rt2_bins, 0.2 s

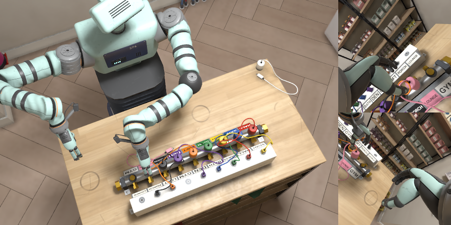R 442 -311 275, 0 0 -100, 100 0 0, 53, tips 13 6 104, 20 72 105, 6 72 105. L 574 -94 175, 2 1 -100, -100 0 -2, 53, tips 13 -6 105, 20 -72 105, 6 -72 105. Base. Camera 974 -88 1572, -38 11 -92, 37 93 -4

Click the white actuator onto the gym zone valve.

0 128 128 128 128 128 128 87 128 128 128 128 128 128 128 128 128 126 132 131 128 128 128 83 128 129 128 128 127 128 128 127 128 128 128 128
